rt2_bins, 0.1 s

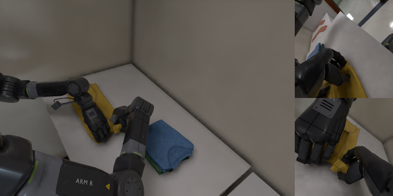R 447 -33 18, -8 6 -100, 17 98 4, 33, tips 16 24 124, 21 72 125, 4 72 125, -13 72 122, -27 74 110. L 344 -9 18, 14 -3 -99, 17 99 0, 34, tips 15 -24 124, 21 -72 125, 4 -74 125, -13 -72 122, -27 -74 110. Base. Camera 86 -498 682, 58 51 -64, 70 -71 8

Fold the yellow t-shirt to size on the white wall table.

0 128 128 128 128 128 128 163 128 131 128 128 127 128 128 127 128 128 125 128 128 125 128 128 128 128 128 128 128 166 128 125 128 128 129 128 128 128 128 128 130 128 128 130 128 128 128 128
